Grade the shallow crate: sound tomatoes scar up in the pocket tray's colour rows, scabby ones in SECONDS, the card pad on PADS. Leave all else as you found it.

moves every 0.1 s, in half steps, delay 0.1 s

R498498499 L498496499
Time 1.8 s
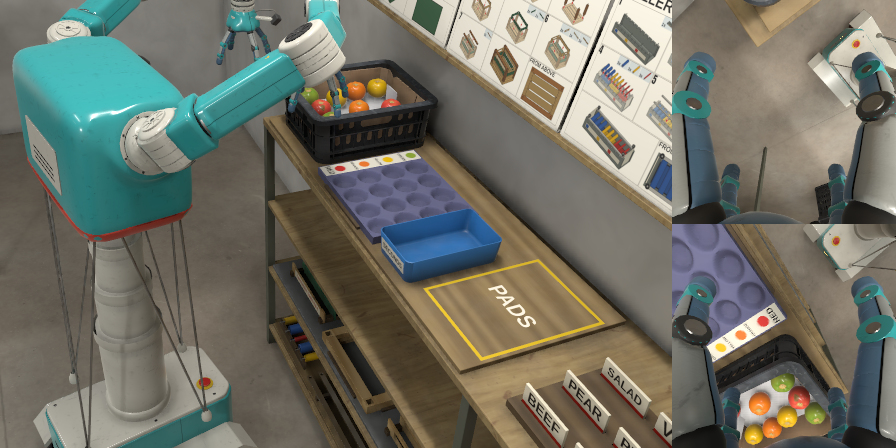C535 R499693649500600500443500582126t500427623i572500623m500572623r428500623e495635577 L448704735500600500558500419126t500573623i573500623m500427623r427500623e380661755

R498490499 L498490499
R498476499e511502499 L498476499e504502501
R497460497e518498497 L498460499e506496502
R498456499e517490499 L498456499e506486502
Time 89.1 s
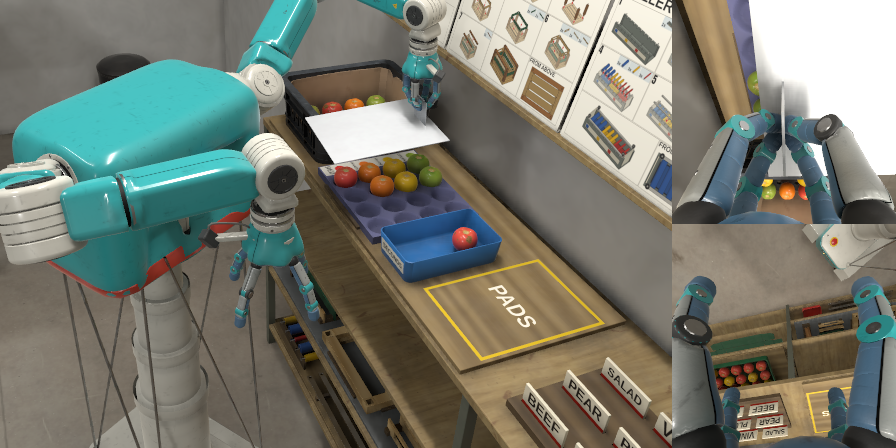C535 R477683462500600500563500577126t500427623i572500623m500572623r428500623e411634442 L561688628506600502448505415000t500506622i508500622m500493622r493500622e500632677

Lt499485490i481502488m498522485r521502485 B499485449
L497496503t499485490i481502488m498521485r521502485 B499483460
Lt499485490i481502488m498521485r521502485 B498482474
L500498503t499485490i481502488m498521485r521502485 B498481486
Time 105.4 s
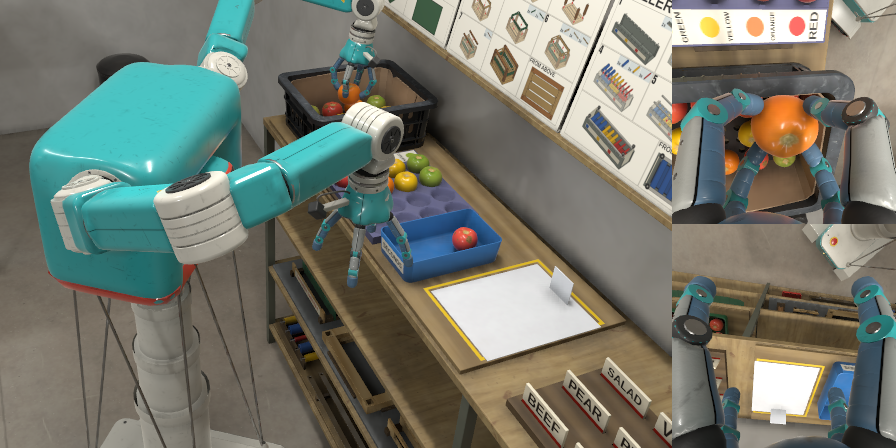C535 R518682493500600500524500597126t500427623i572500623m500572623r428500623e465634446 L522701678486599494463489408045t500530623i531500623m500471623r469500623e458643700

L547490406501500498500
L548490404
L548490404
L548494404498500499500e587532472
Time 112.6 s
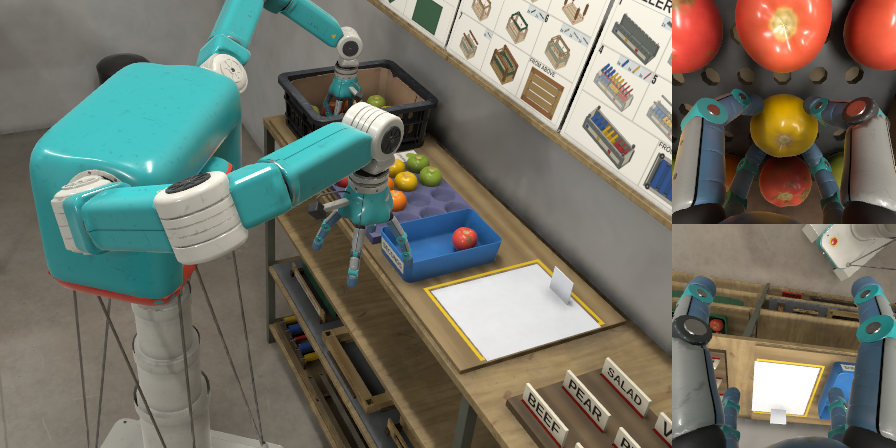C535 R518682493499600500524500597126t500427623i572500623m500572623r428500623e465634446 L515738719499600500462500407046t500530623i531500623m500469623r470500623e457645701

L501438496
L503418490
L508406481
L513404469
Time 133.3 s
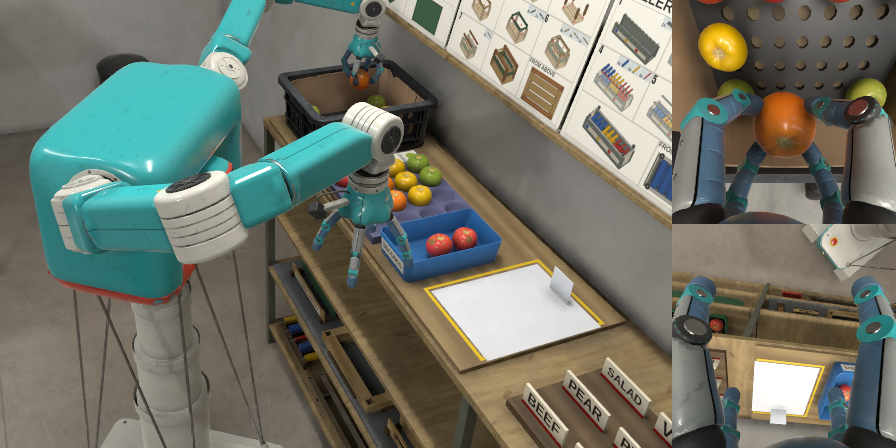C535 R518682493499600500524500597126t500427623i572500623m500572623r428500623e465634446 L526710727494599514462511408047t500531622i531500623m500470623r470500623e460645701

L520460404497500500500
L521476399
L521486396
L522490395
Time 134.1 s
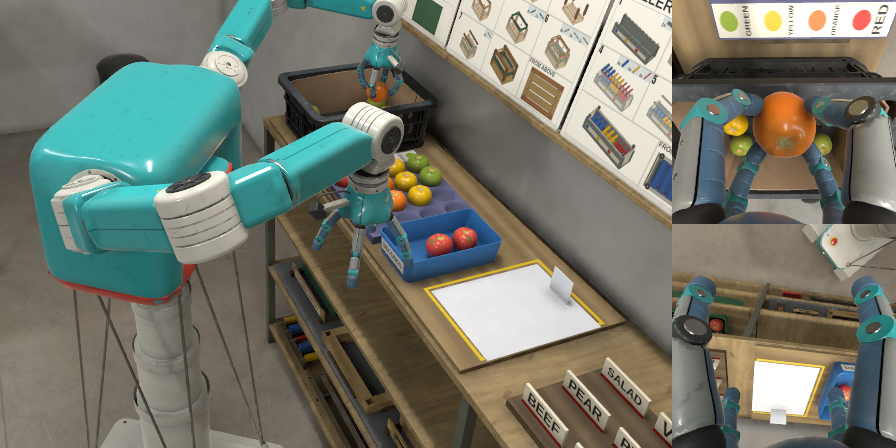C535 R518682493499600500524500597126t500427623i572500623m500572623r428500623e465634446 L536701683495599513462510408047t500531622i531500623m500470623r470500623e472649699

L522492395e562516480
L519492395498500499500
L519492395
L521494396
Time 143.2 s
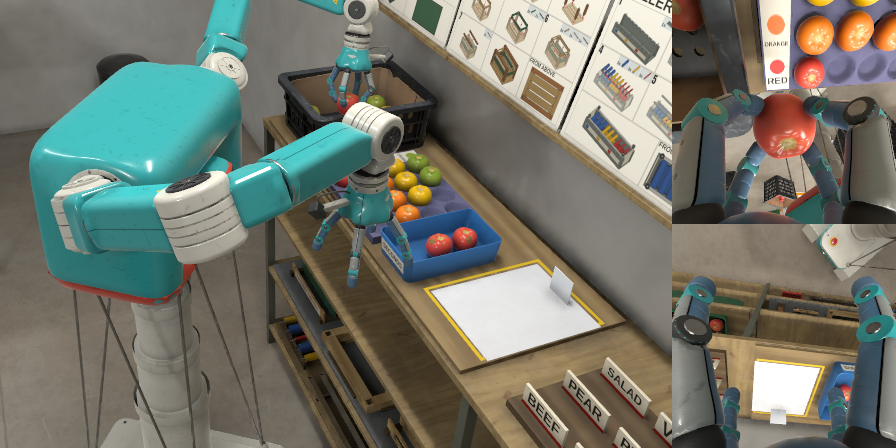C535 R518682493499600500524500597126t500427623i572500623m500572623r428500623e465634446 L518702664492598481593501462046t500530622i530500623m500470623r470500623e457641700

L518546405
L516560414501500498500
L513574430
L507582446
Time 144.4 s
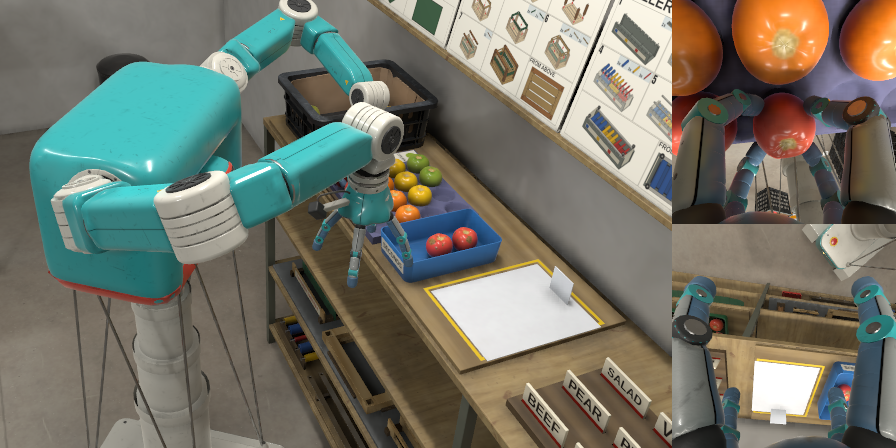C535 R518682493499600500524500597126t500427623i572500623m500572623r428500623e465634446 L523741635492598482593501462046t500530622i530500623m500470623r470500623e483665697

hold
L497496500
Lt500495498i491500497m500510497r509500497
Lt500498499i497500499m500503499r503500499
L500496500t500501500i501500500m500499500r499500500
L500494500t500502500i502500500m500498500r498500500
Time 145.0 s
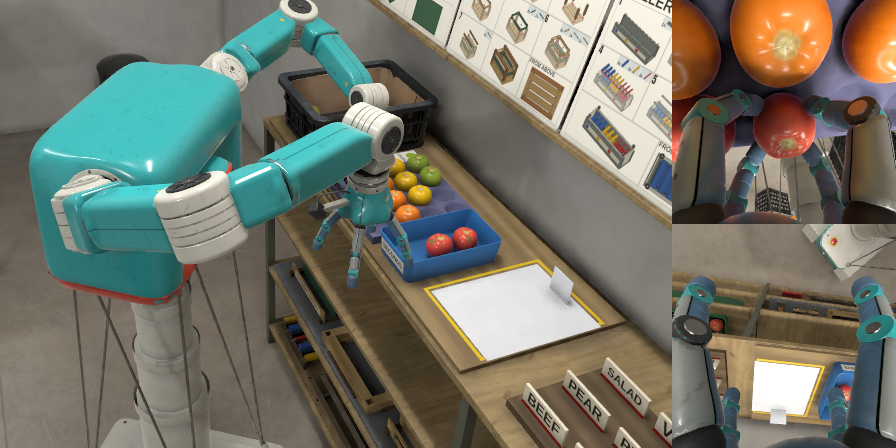C535 R518682493499600500524500597126t500427623i572500623m500572623r428500623e465634446 L523741635492598482593501462049t500531622i531500623m500468623r469500623e483665697

L499490502t500503500i503500500m500497500r497500500
L499474504t500504500i504500500m500496500r496500500
L501454508t500512500i512500500m500488500r488500500
L501432517501500498500t500512500i513500500m500487500r487500500
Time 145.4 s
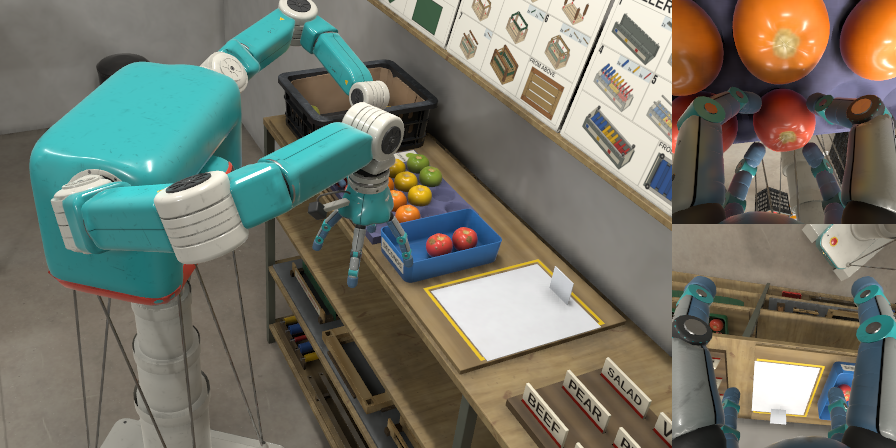C535 R518682493499600500524500597126t500427623i572500623m500572623r428500623e465634446 L523737636492598482593500462056t500535623i535500623m500465623r465500623e482662698

L501416527501500496500m500490500
L499412544503500497500t500504501
L499416560504500495500t500502501
L499430575504500495500
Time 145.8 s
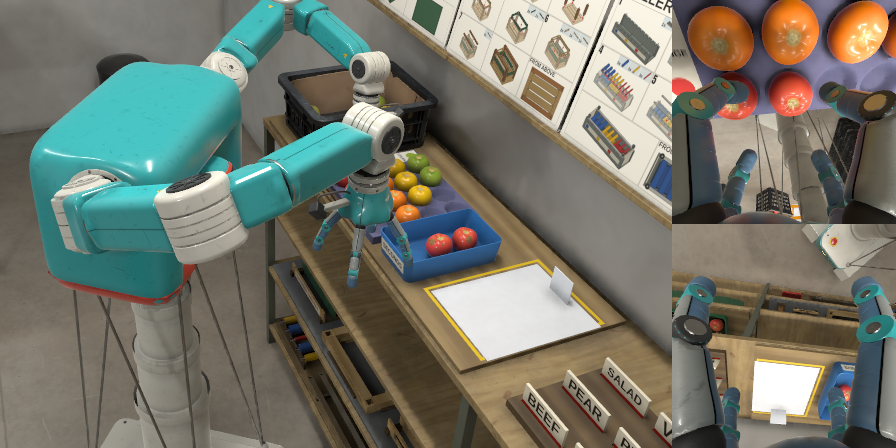C535 R518682493499600500524500597126t500427623i572500623m500572623r428500623e465634446 L523718645495599484593498462078t500546623i546500623m500454623r454500623e472651700

L497442587504500495500
L494458595504500495500
L495472601504498495500
L495482604504498495500
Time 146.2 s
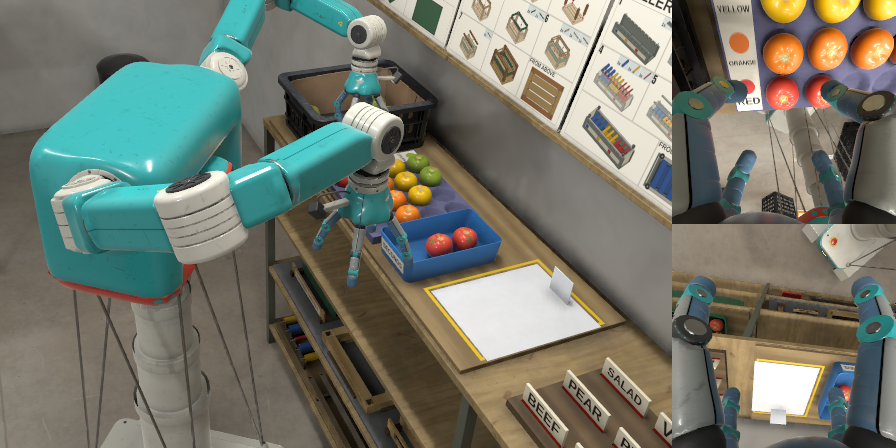C535 R518682493499600500524500597126t500427623i572500623m500572623r428500623e465634446 L523709663499599486593496463079t500547623i546500623m500454623r454500623e458641700

L494488605504500495500e456480496
L494496605504500495500e467490498
L494508603504500495500
L496526597504500495500
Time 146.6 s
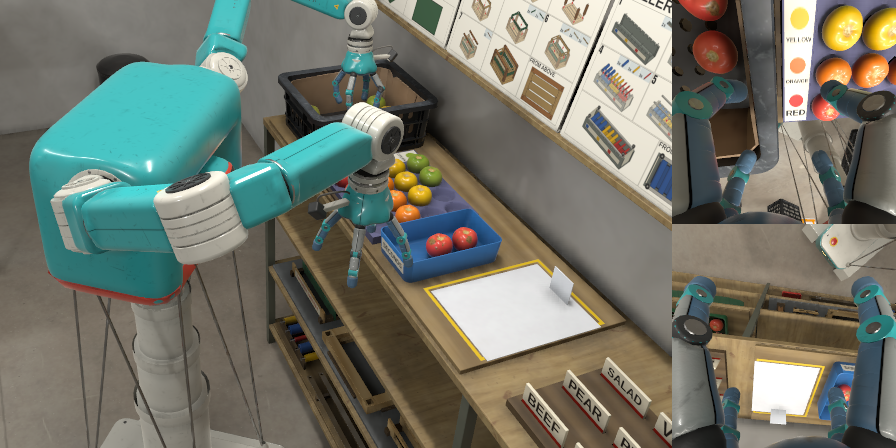C535 R518682493499600500524500597126t500427623i572500623m500572623r428500623e465634446 L522708688503599489593493463079t500547623i546500623m500454623r453500623e450638699

L497544587
L496562563
L498570536
L500562516
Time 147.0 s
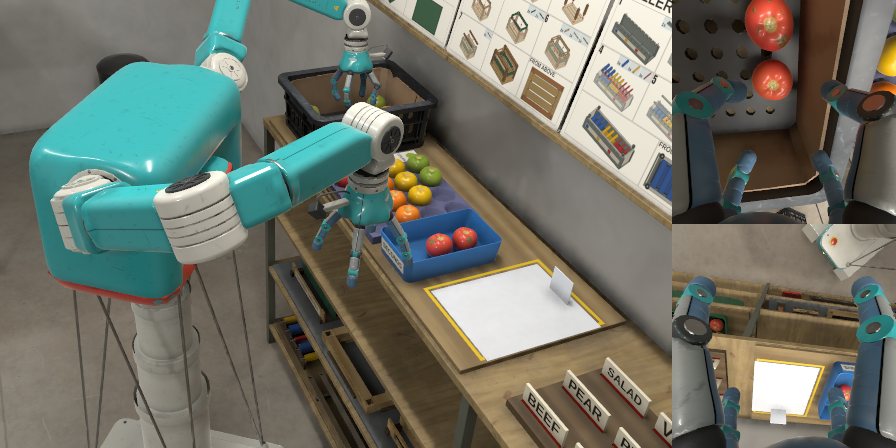C535 R518682493500600500524500597126t500427623i572500623m500572623r428500623e465634446 L521719702504599490593493463079t500547623i546500623m500454623r453500623e453640700

L499544504
L498522499
hold
hold
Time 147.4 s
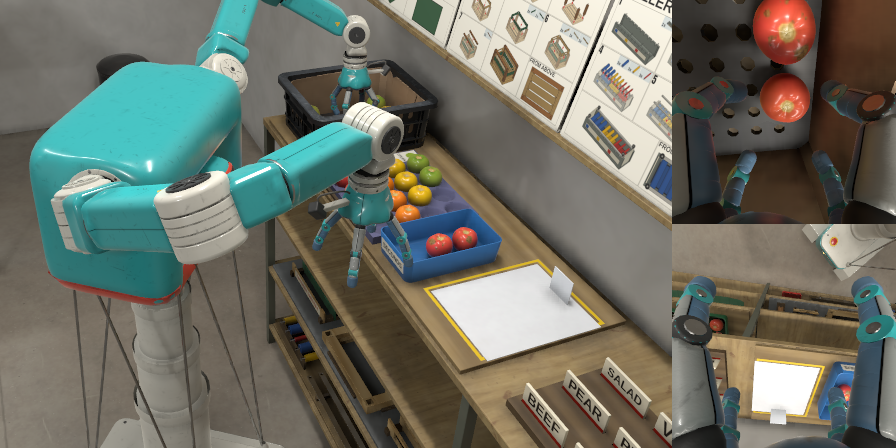C535 R518682493500600500524500597126t500427623i572500623m500572623r428500623e465634446 L521727703504599490593493463079t500547623i546500623m500454623r453500623e455642700

hold
L501516498t500496500i496500501m500504500r504500501
L503536497t500495500i495500501m500505500r505500501
L504544495t500495500i495500500m500505500r505500500
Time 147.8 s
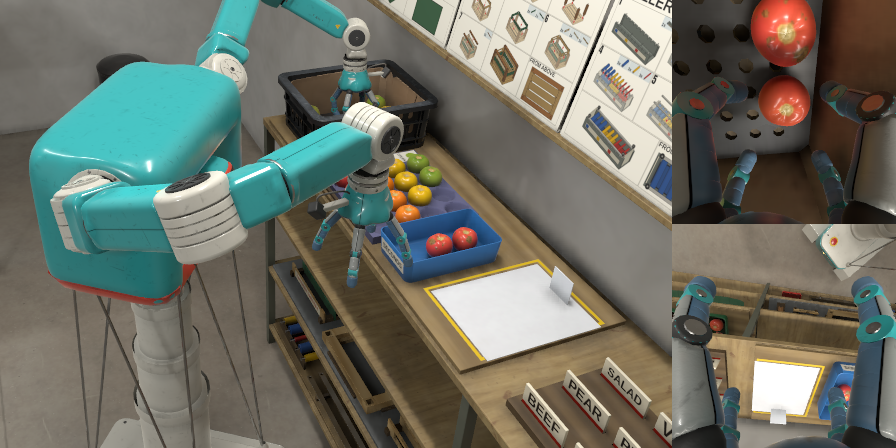C535 R518682493500600500524500597126t500427623i572500623m500572623r428500623e465634446 L522732703504599490593493463072t500543624i543500623m500457623r457500624e457643701

L502540494t500495500i495500500m500505500r505500500
L501532496t500495500i495500500m500505500r505500500
L500524497t500494500i495500500m500505500r505500500
L501512498t500494500i495500500m500505500r505500500
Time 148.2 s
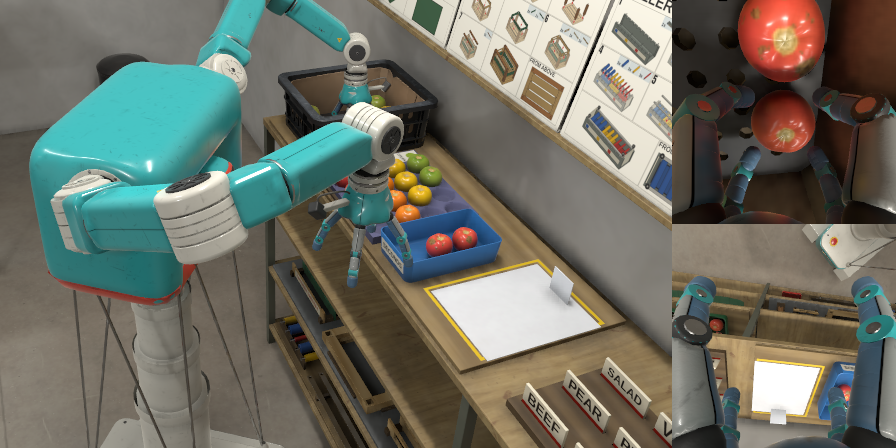C535 R518682493499600500524500597126t500427623i572500623m500572623r428500623e465634446 L522739702504599490593493463062t500537624i538500623m500462623r461500623e460646701

L500502500t500494500i495500500m500505500r505500500
Lt500494500i495500500m500505500r505500500
Lt500494500i495500500m500505500r506500500
Lt500494500i495500500m500505500r506500500
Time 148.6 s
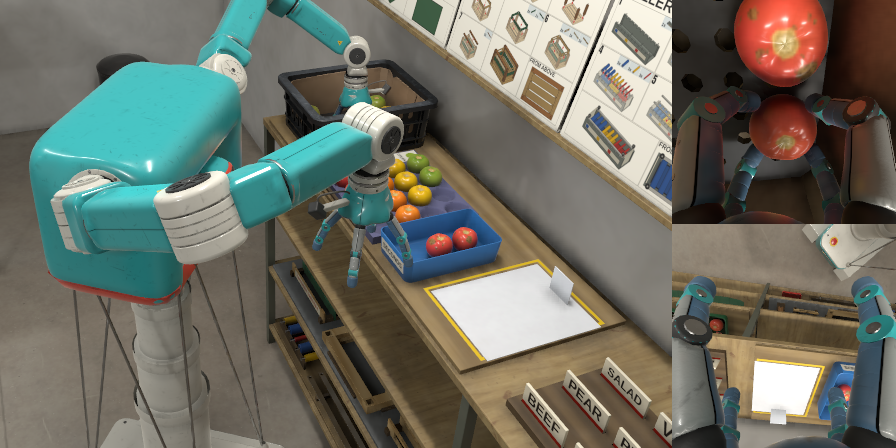C535 R518682493499600500524500597126t500427623i572500623m500572623r428500623e465634446 L523739702504599490593493463050t500530624i533500624m500467624r466500624e460646701

Lt500498499i498500499m500502499r502500499
Lt500495498i492500498m500507498r508500498
Lt500491497i487500496m500513496r513500496
L500494500t500489496i485500495m500515495r515500495
L499476502m500514496
L497452503t500491497i486500496
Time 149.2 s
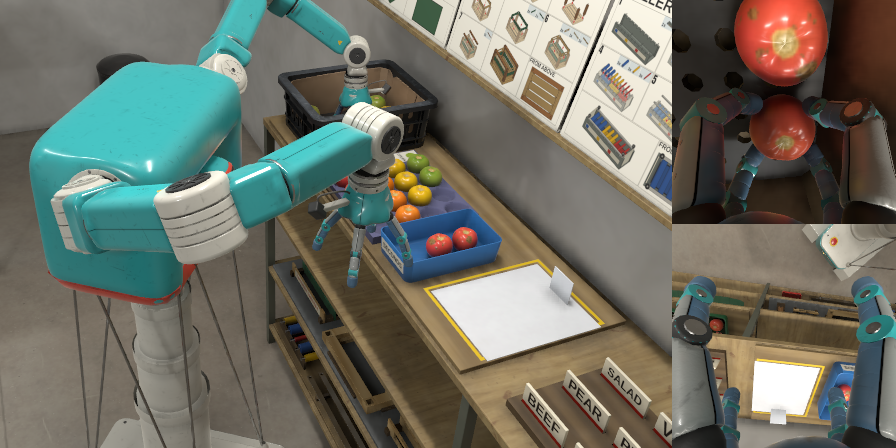C535 R518682493499600500524500597126t500427623i572500623m500572623r428500623e465634446 L523736702504599490593493463046t500528623i532500623m500469623r468500623e460646701

L496428505
L495410503
L497400495
L497398482e467482495
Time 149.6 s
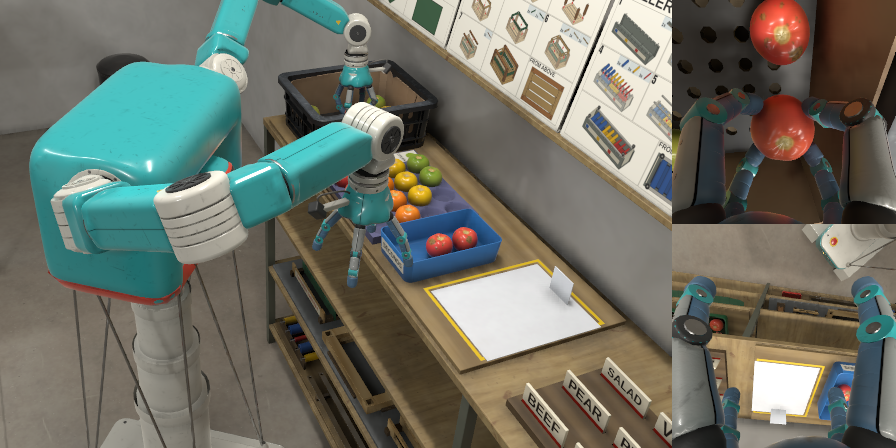C535 R518682493499600500524500597126t500427623i572500623m500572623r428500623e465634446 L522720702504599490593493463045t500528623i531500623m500469623r469500623e453640700

L499406462
L501418440
L504442419
L506464405
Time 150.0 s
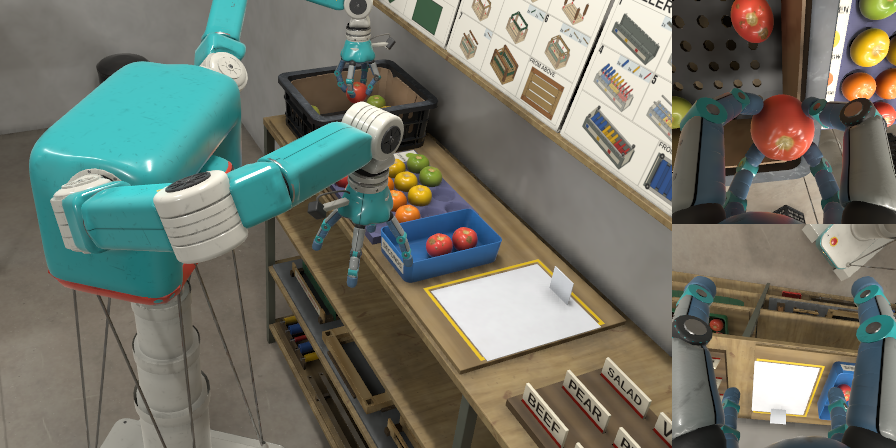C535 R518682493499600500524500597126t500427623i572500623m500572623r428500623e465634446 L523702687504599490593493463045t500528623i531500623m500469623r469500623e449637699

L506484397500500500500
L506496395
L506504395
L508508396
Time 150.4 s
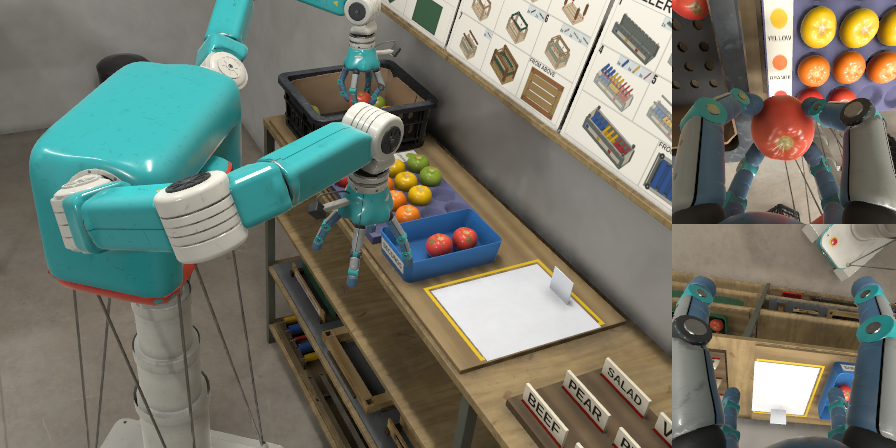C535 R518682493499600500524500597126t500427623i572500623m500572623r428500623e465634446 L524702664504599491593493463045t500528623i531500623m500469623r469500623e456640700

L508508396
L506510397
L506518397
L507528400
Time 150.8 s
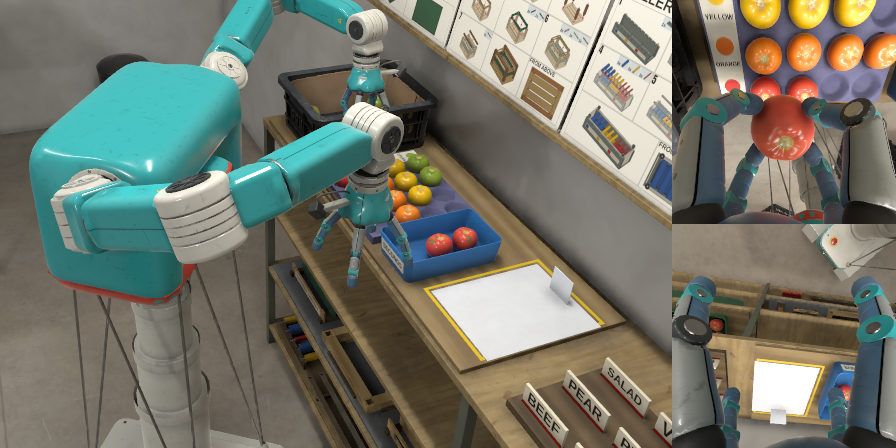C535 R518682493500600500524500597126t500427623i572500623m500572623r428500623e465634446 L526706641504599490593493463045t500528623i531500623m500469623r469500623e472650699

L507544409498500499500
L509558418e579554470
L506572434
L505578449
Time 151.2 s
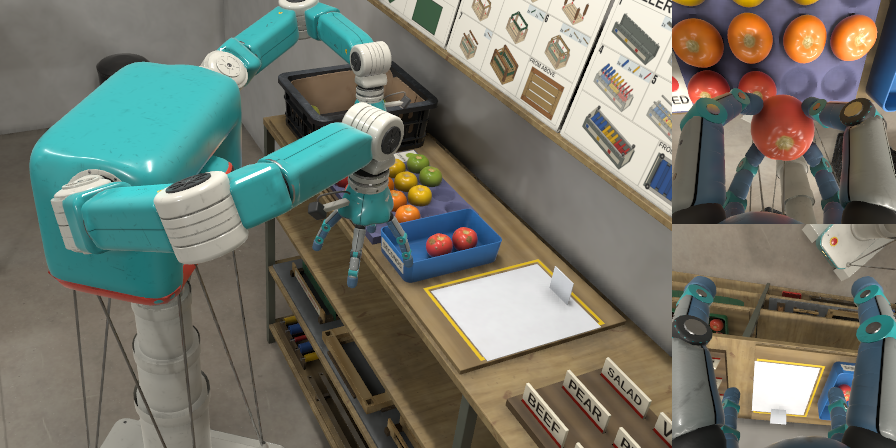C535 R518683493499600500524500597126t500427623i572500623m500572623r428500623e465634446 L528718626504599490592493463045t500528623i531500623m500469623r469500623e489662693

L503578466
L503572479
L502560489
L501550493
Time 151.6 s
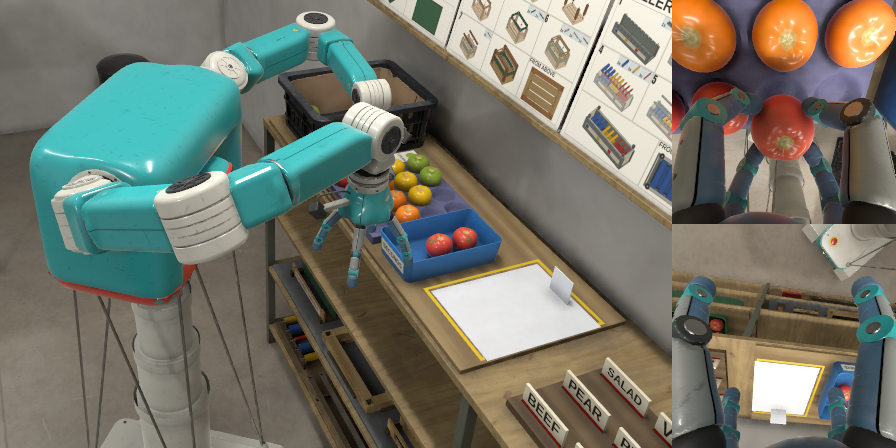C535 R518682493499600500524500597126t500427623i572500623m500572623r428500623e465634446 L529736620504599490592493463045t500528623i531500623m500469623r469500623e495672690

L501536496
L500524497
L498512499
hold
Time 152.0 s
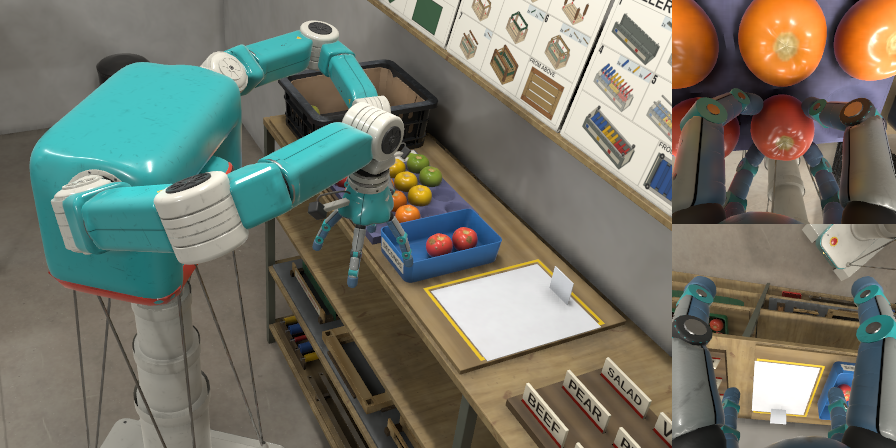C535 R518682493499600500524500597126t500427623i572500623m500572623r428500623e465634446 L529741619504599490592493463045t500528623i531500623m500469623r469500623e496676689

hold
hold
Lt500496498i493500498m500507498r507500498
L499494502t500501500i499500500m500501500r501500500
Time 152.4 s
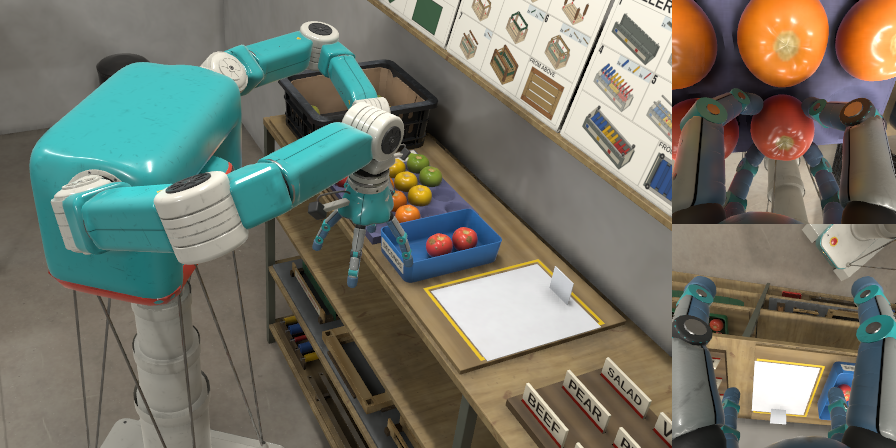C535 R518682493499600500524500597126t500427623i572500623m500572623r428500623e465634446 L529741619504599490592492463046t500529623i532500623m500469623r468500623e496676689

Lt500501500i501500500m500498500r499500500
L499490502500498500500t500502500i503500500m500497500r497500500
L497472503500494500500t500503500i504500500m500497500r496500500
L496452505501488498500t500509500i508500500m500493500r492500500
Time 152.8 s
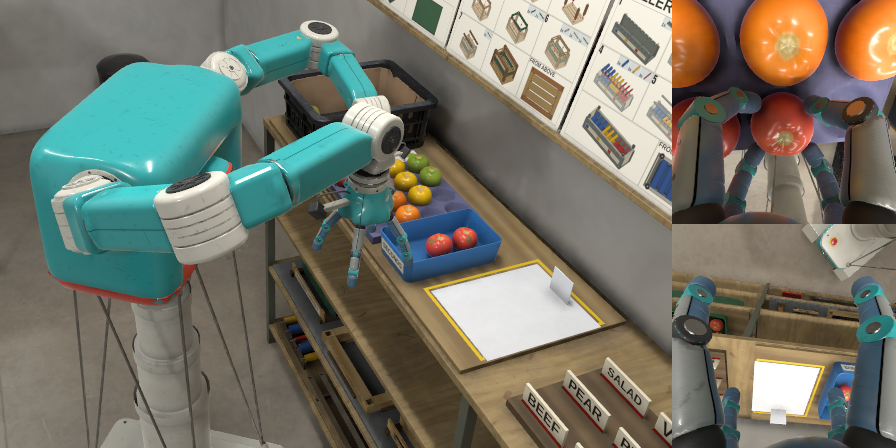C535 R518683493499600500524500597126t500427623i572500623m500572623r428500623e465634446 L529738620504599490593493465051t500531623i534500623m500466623r465500623e496675689

L497430513501480498500t500515500i513500500m500487500r487500500
L498414524501474498500t500513500i510500500m500489500r490500500
L502410544500470497500
L504416559498466499500
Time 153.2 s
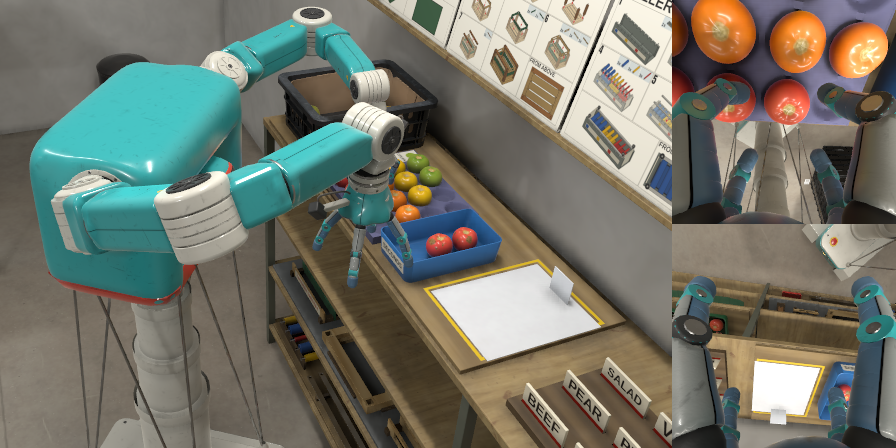C535 R518683493499600500524500597126t500427623i572500623m500572623r428500623e465634446 L530722625508599492598491482077t500546623i545500623m500455623r455500623e491665693

L507432575498464499500
L509448587500462497500
L513464593500462497500
L514476594497462497500
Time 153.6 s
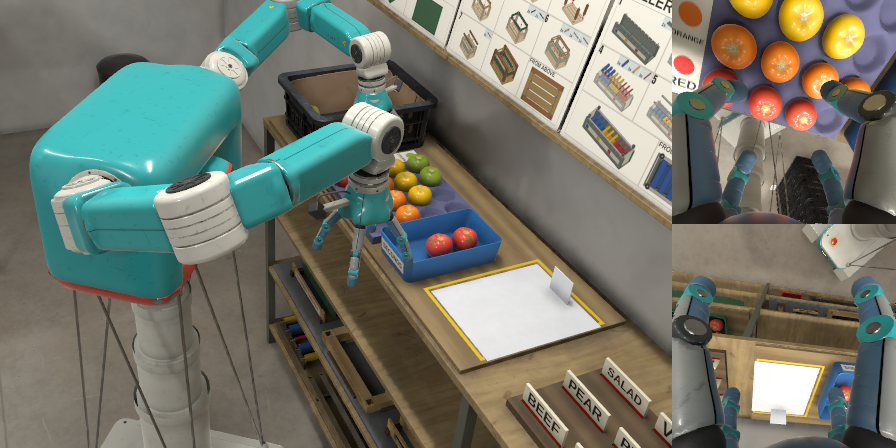C535 R518682493499600500524500597126t500427623i572500623m500572623r428500623e465634446 L532709646512599494598489514079t500546623i546500623m500454623r454500623e476653699

L514486594497464497500
L514490594497464497500
L513492593498462496500
L513492593497462495500
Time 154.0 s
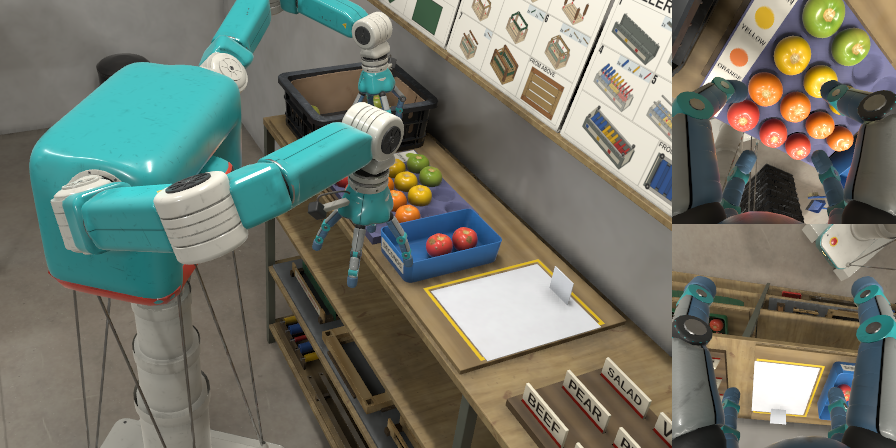C535 R518682493499600500524500597126t500427623i572500623m500572623r428500623e465634446 L536708664516599495592487538079t500546623i546500623m500454623r454500623e464645700

L513492593495464496500
L514492594495464496500
L514492594495462496500
L516494595497462495500
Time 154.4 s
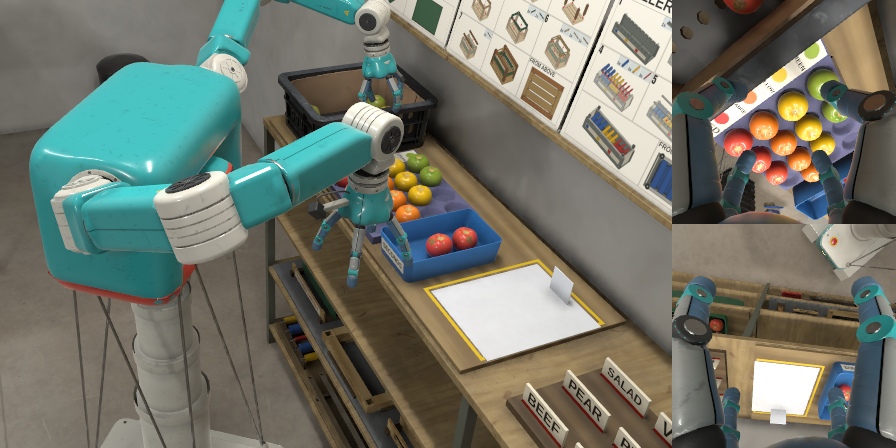C535 R518682493499600500524500597126t500427623i572500623m500572623r428500623e465634446 L539706685520598497577486563079t500546623i546500623m500454623r454500623e458641699

L517502597495464496500
L520512599494464495500
L524532592494464495500
L526550580494466495500
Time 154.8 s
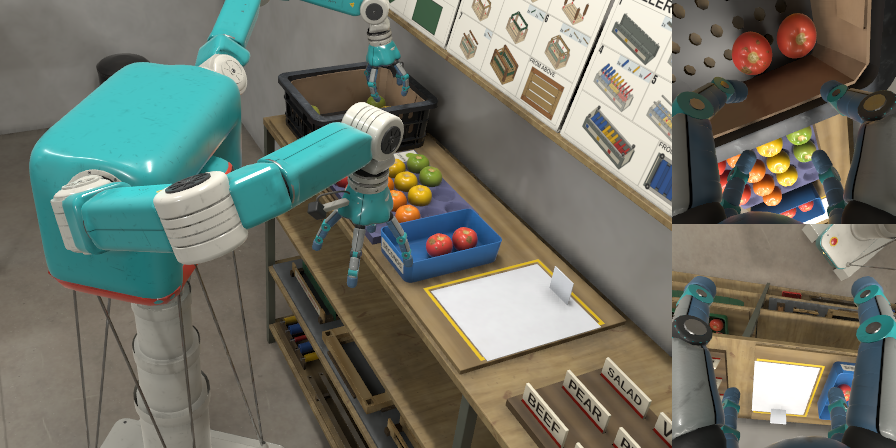C535 R518682493500600500524500597126t500427623i572500623m500572623r428500623e465634446 L544710706524597498556487582079t500546623i546500623m500454623r454500623e460643700

L524566558494470495500
L521570534497474495500
L514560515498480496500
L507544504497486497500
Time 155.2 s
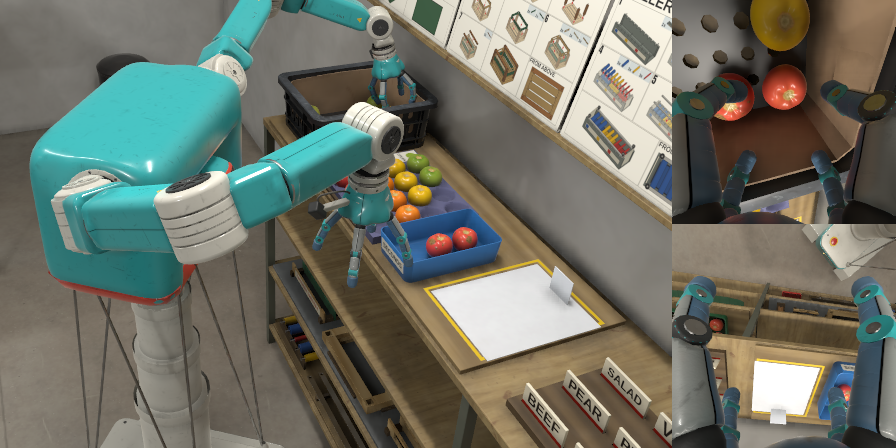C535 R518682493499600500524500597126t500427623i572500623m500572623r428500623e465634446 L548724714527596500539489591079t500546623i546500623m500454623r454500623e466650701

L503524500
hold
hold
hold
L504514501t500495500i495500500m500505500r505500500
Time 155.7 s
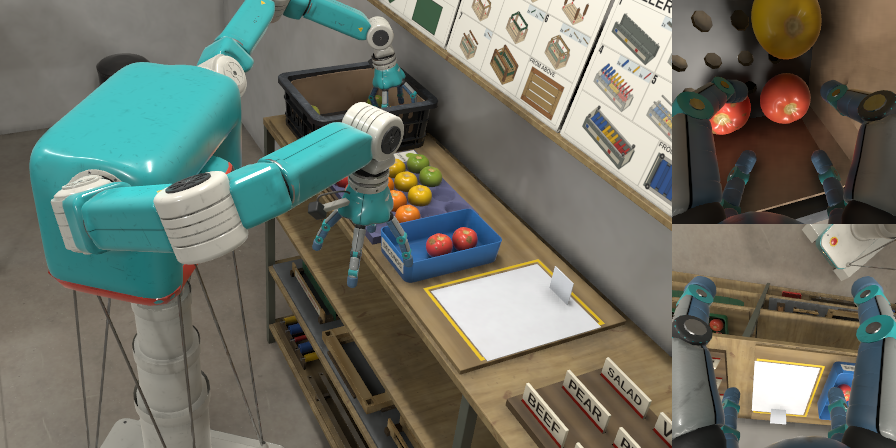C535 R518682493499600500524500597126t500427623i572500623m500572623r428500623e465634446 L549728714528596500536489593079t500546623i546500623m500454623r454500623e467652701

L511534502
L514542502t500495500i495500500m500505500r505500500
L514538502t500495500i495500500m500505500r505500500
L509530502t500495500i495500500m500505500r505500500e518516497
